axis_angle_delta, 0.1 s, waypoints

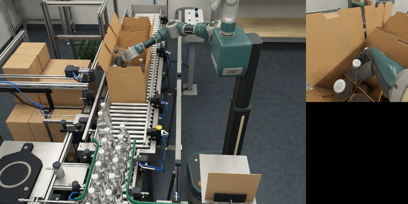R 695 -391 226, 48 10 -87, 22 -98 1, 24, tips 15 30 124, 22 68 125, 4 70 124, -13 66 122, -28 67 109. Base. Camera 522 1422 1436, -3 -76 -65, -100 7 -3

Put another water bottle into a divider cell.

position: 0.0 0.0 0.0; rotation: -0.88 -0.47 -0.08 0.4; gripper: 3.8; thumb: 0.0 -0.9 0.1; index: -0.1 0.6 0.0; middle: 0.0 0.6 0.1; ring: 0.0 0.7 0.0; little: 0.0 0.7 0.0
base: 0.0 0.0 0.0
